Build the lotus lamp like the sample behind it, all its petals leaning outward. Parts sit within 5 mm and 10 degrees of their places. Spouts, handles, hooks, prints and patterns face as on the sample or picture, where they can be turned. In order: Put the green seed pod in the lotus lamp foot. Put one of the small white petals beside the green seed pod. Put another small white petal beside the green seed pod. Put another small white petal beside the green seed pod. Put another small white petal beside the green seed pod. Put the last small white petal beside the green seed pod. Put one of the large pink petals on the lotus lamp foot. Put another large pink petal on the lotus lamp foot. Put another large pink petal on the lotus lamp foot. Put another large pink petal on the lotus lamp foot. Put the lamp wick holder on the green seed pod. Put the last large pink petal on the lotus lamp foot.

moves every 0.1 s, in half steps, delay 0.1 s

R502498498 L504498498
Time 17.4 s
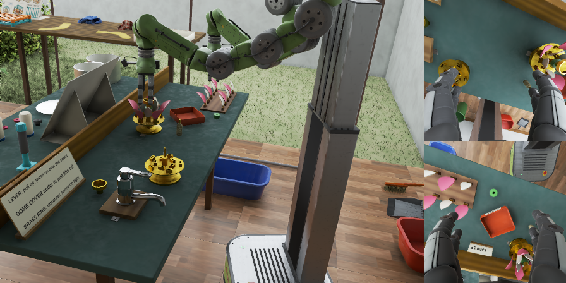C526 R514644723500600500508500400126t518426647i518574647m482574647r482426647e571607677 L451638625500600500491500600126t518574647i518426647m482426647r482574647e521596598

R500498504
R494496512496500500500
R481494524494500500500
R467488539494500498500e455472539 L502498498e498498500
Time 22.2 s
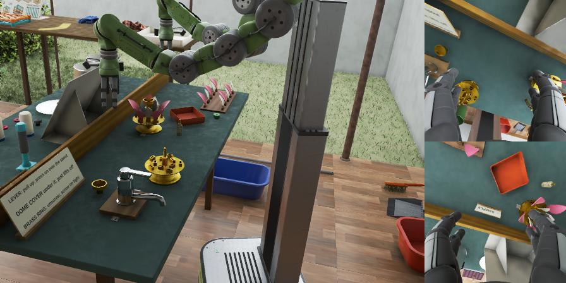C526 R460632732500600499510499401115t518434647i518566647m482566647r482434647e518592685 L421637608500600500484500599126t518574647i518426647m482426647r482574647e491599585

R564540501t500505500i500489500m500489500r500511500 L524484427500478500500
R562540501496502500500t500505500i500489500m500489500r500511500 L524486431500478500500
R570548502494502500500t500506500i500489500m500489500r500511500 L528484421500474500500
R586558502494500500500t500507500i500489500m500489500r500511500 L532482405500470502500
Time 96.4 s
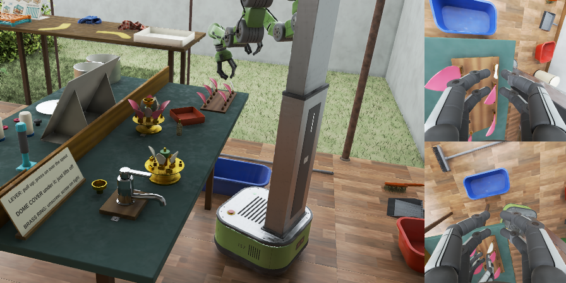C526 R575648862500600500591500458016t518484646i518516646m482517647r482484646e606604794 L540674816533594491591466477017t518517647i518484647m482484647r482516646e540604748

L526552491
L522542492
L514526494
L510516494
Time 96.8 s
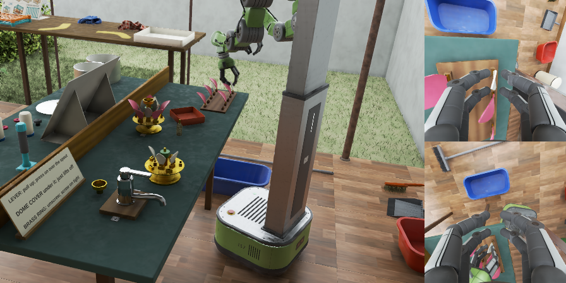C526 R575648862500600500591500458016t518484646i518516646m482517647r482484646e606604794 L545684814533594491591465477017t518517647i518484647m482484647r482516646e542608747

hold
hold
hold
L500500498500498500500t500494500i500506500m500505500r500495500
L500502500
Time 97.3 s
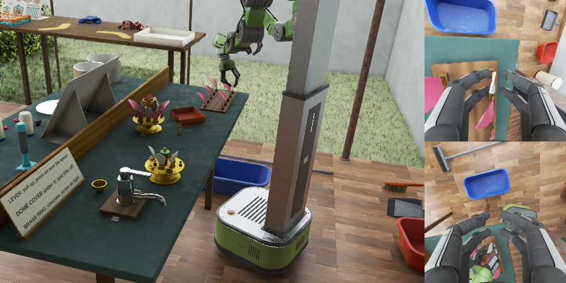C526 R575648862500600500591500458016t518484646i518516646m482517647r482484646e606604794 L545685814533594491591466477017t518517647i518484647m482484647r482516646e543609746

L500500500502498500500t500494500i500506500m500505500r500495500
Lt500494500i500506500m500505500r500495500
Lt500494500i500506500m500505500r500495500
R500498496 L502498496t500495500i500506500m500505500r500495500
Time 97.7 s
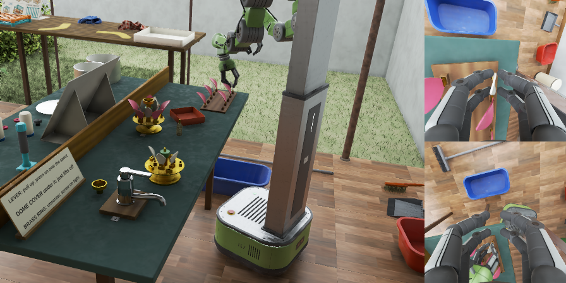C526 R575648862500600500591500458016t518484646i518516646m482517647r482484646e606604794 L545685815533594492591466478003t518509647i518490647m482489647r482510647e543609746

L500488496t500498499i500503499r500497500
L498474496t500491495i500513493m500512494r500489495
L494448496500498500500t500484491i500524486m500522487r500479488
L486428490498494500500t500479488i500530481m500528482r500472482
